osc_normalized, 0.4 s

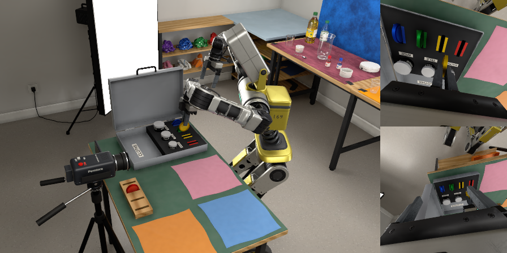R 267 -177 283, 22 13 -97, -49 87 0, 110. L 381 20 140, 16 8 -98, -46 89 0, 7. Base. Camera 350 1597 1130, 0 -84 -54, -100 -2 3

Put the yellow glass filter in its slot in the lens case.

[0.000, 0.000, 0.000, 0.000, 0.000, 0.000, -1.00, -0.076, -0.132, -0.153, 0.000, 0.000, 0.000, 1.00, 0.000, 0.000, 0.000]
